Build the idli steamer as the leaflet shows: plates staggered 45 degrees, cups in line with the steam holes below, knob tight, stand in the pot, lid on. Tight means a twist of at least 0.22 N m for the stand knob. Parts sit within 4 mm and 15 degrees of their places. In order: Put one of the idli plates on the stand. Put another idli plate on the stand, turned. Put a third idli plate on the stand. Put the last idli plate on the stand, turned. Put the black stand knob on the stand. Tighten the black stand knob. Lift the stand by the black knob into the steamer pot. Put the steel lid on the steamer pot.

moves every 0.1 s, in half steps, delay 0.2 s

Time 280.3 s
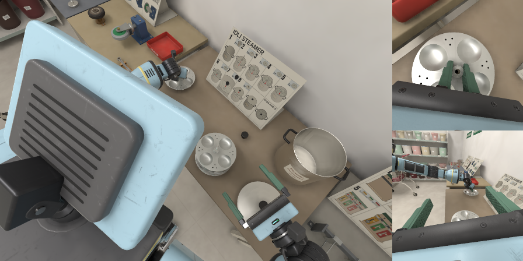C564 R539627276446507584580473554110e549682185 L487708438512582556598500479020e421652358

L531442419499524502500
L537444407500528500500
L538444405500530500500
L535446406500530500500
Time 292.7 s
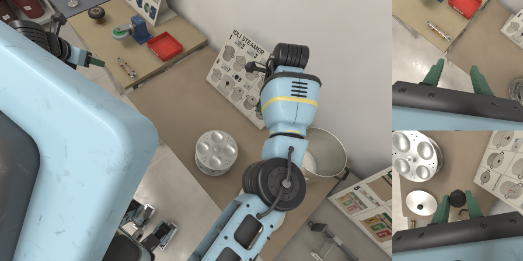C564 R563644342501600500525499597033e550599265 L418629382523582552592500460055e335614343

R463524475500440500500
R463524475499442502500
R463526475497442501500
R465526476497442501500
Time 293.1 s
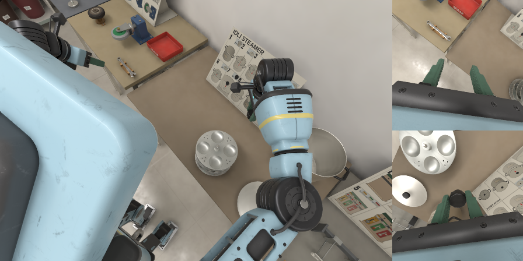C564 R555649336501600501480500598033e556604258 L418629382523582553592500460055e335614343

R466524474500442500500
R464526473500442500500
R464526473497440501500
R463524475497440501500
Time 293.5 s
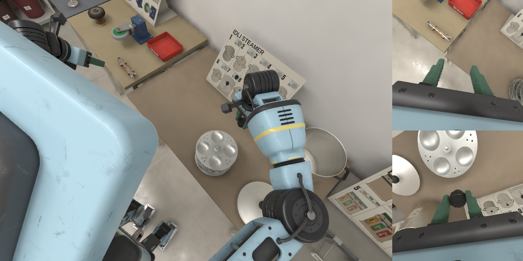C564 R547655330501600501440500580033e560607253 L418629382523582553592500460055e335614343

R463524475500442500500
R463524475500442500500
R466526474499442502500
R466526474497442501500
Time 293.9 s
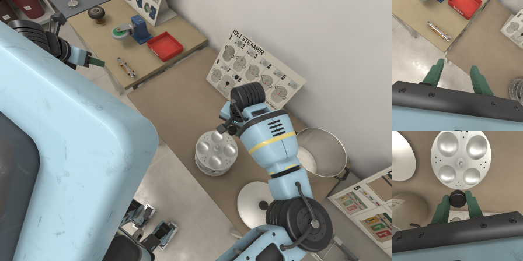C564 R539661324501600501411500545033e561610249 L418629382523582553592500460055e335614343

R465526476498442499500
R465524476500444500500
R472520480500454500500
R480514486500468500500
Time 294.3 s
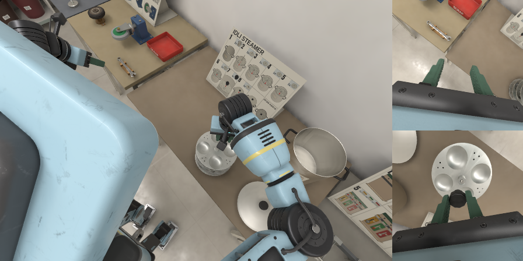C564 R532666318501600500400501502033e562613247 L418629382523582553592500460055e335614343

R490506493499484502500
hold
hold
hold
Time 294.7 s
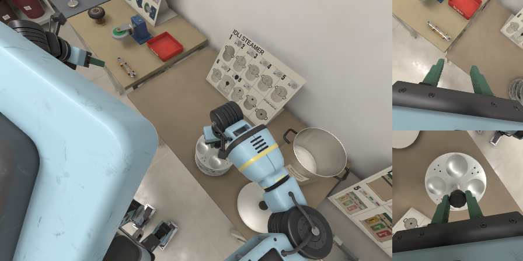C564 R528669316500600500402500482033e563614246 L418629382523582553592500460055e335614343

R505510507501500498500
R512518512
R509522509
R503522504
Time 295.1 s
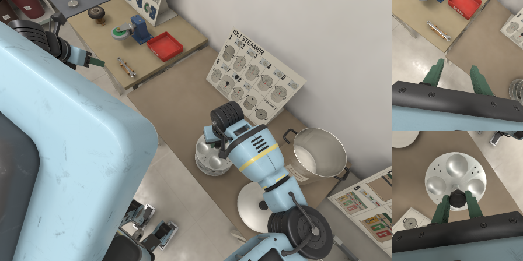C564 R529670317500600500402500482033e562614247 L418629382523582553592500460055e335614343

R500522500
R500520500
hold
R500506500
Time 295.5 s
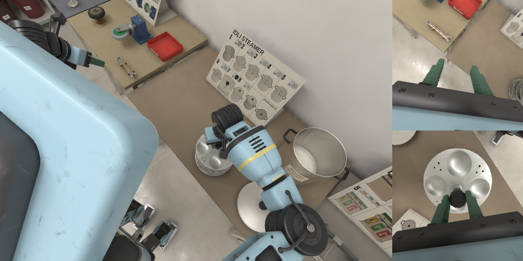C564 R530675317500600500402500482033e562617247 L418629382523582553592500460055e335614343

hold
hold
R500506500500548500500
R500506500501598498500
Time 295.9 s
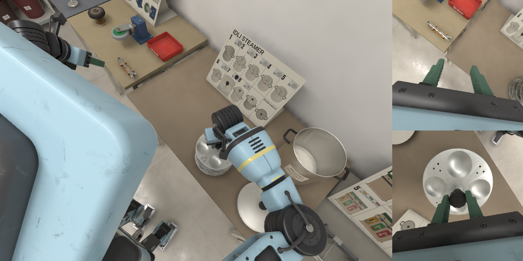C564 R530675317500600501402500482033e562617247 L418629382523582553592500460055e335614343

R500506500501616498500
R500506500501616498500
R502506501503618499500
R502506501503618499500
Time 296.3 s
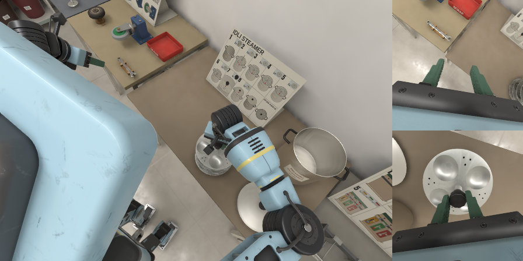C564 R529675317500600500418500557033e561619247 L418629382523582553592500460055e335614343

R502506501501618498500
R503506499503618499500
R503506499503618499500
R503506499503618499500
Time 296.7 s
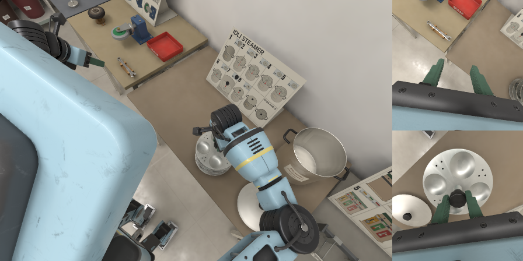C564 R529675318500600500491500600033e561621247 L418629382523582553592500460055e335614343

R501506498503618499500
R501506498503618499500
R501506498503618499500
R499506497503618499500
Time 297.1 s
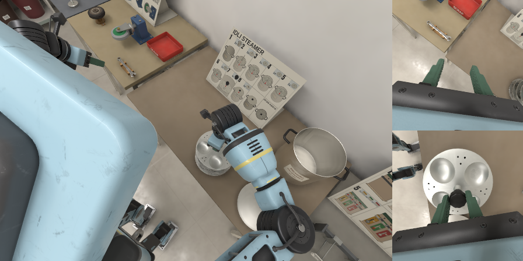C564 R530675318500600500571500570033e560624247 L418629382523582553592500460055e335614343

R499506497503616499500
R499506497501616498500
R498506499501618498500
R496506498502618496500
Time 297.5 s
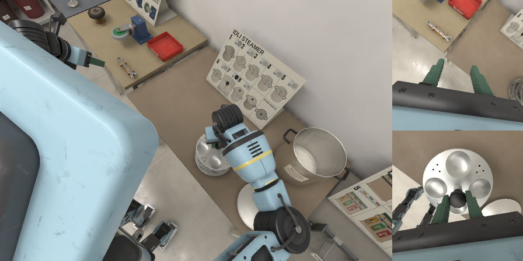C564 R530675318500600500600500491033e559628247 L418629382523582553592500460055e335614343

R496506498502618496500
R496506498501618498500
R497506501501618498500
R497506501501618498500
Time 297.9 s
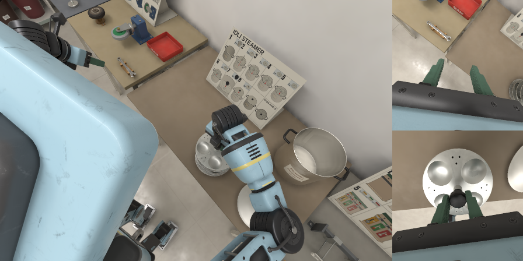C564 R530675317500600500556500417033e558632246 L418629382523582553592500460055e335614343

R497506501501616498500
R497506501503616499500
R497506501503618499500
R497506501503610499500
